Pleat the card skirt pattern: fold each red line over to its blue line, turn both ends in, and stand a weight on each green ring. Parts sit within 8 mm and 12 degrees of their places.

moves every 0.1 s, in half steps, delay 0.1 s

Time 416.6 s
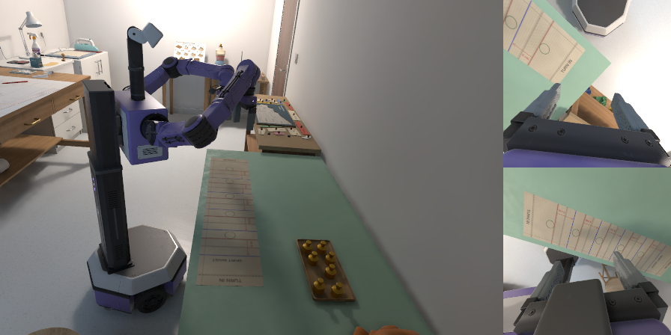C527 R501603556500600500555500416094e462590491 L476623643500600500445500584094e398573678

B519500500
hold
B500500496
B499500490
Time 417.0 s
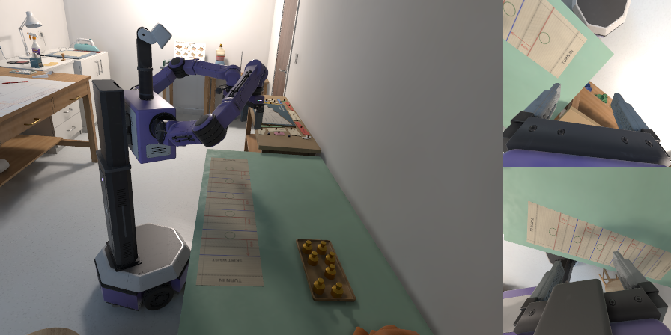C527 R507603560500600500555500416094e470590496 L481623646500600500445500584094e406573683

B500500482
B500500476
B500500469
R497500497 L500500497 B500500463
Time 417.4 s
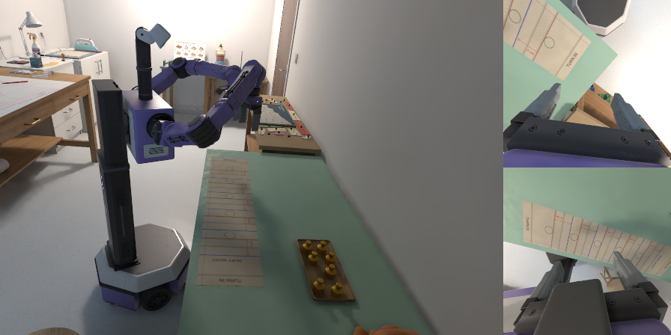C527 R505603552500600500550500414094e466590492 L484623640500600500450500586094e410573682

B500500458
B500500453
B500500447
B500500441
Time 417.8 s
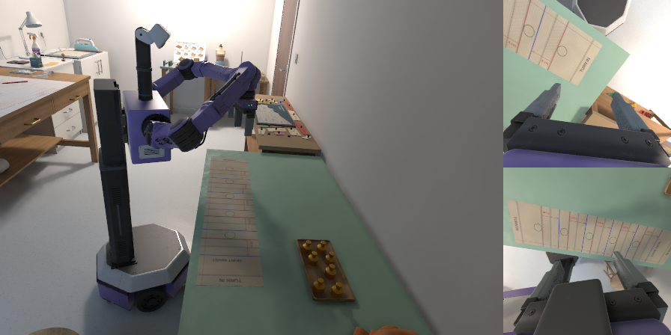C527 R498603536500600500539500408094e454590482 L489623626500600500461500592094e421573677

B500500437
L499498499 B500500433
R499498499 B500500428
B500500424
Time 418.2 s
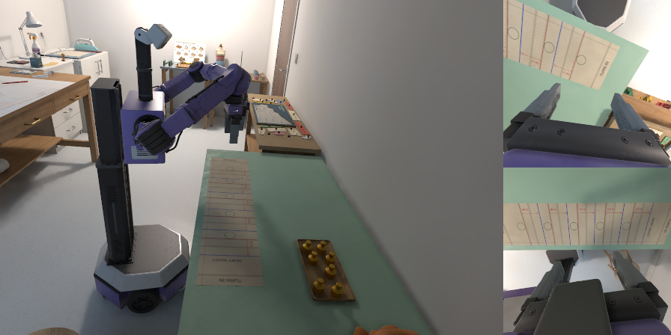C527 R487603515500600500521500402094e433590470 L494623605500600500478500598094e436573668

B500500421
B500500419
L499500499 B500500416
B500500413
